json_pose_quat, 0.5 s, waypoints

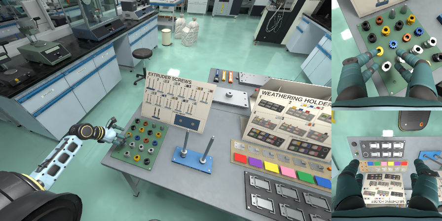R 359 -426 432, 0 0 -100, 0 100 0, 112, tips 19 -66 131, 19 66 131, -19 66 131, -19 -66 131. L 441 374 74, 56 -30 -77, -47 -88 0, 37, tips 19 27 131, 19 -27 131, -19 -26 131, -19 26 131. Base. Head 19 46. Camera 128 26 687, 66 23 -72, 32 -95 0
{"right": {"position": [0.359, -0.426, 0.432], "rotation": [0.001, 0.000, -1.000, 0.000], "gripper": 0.112, "thumb": [0.019, -0.066, 0.131], "index": [0.019, 0.066, 0.131], "middle": [-0.019, 0.066, 0.131], "ring": [-0.019, -0.066, 0.131]}, "left": {"position": [0.441, 0.374, 0.074], "rotation": [0.084, 0.912, -0.229, 0.330], "gripper": 0.037, "thumb": [0.019, 0.027, 0.131], "index": [0.019, -0.027, 0.131], "middle": [-0.019, -0.026, 0.131], "ring": [-0.019, 0.026, 0.131]}, "base": [0.000, 0.000, 0.000], "head": [0.329, 0.801]}

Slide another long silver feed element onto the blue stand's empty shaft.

{"left": {"position": [0.441, 0.375, 0.040], "rotation": [0.085, 0.910, -0.232, 0.333], "middle": [-0.019, -0.027, 0.131], "ring": [-0.019, 0.027, 0.131]}}
